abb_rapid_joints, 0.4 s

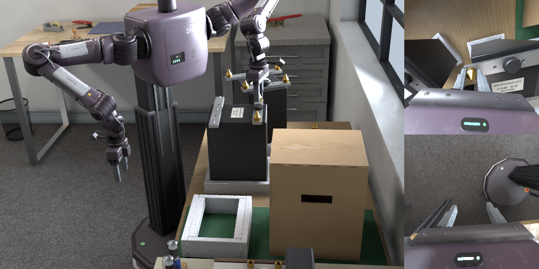R joints 78 113 -120 137 -56 -25 -115, 179 -369 850, 0 1 -100, -63 77 0, 70. L joints 135 45 -130 135 -65 17 -164, 350 181 1026, 0 0 -100, 41 -91 0, 25. Torso joints 768. Base. Camera 1625 -1106 1790, -70 55 -45, 64 77 -7
T_ROB_R: MoveAbsJ [78.0,113.0,-120.1,136.9,-55.6,-24.8,-114.7], vmax, fine, tool0;
T_ROB_R: g_MoveTo 70.1;
T_ROB_L: MoveAbsJ [134.5,45.4,-130.3,134.5,-65.0,17.3,-163.9], vmax, fine, tool0;
T_ROB_L: g_MoveTo 24.7;
Set_torso [768.5];
Set_base [0.0,0.0,0.0];

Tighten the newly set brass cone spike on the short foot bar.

T_ROB_R: MoveAbsJ [78.1,113.0,-120.1,136.8,-55.6,-24.8,-114.6], vmax, fine, tool0;
T_ROB_L: MoveAbsJ [134.6,45.2,-130.3,134.3,-65.0,17.5,-166.4], vmax, fine, tool0;
T_ROB_L: g_MoveTo 40.1;
Set_base [-0.1,-0.1,0.0];
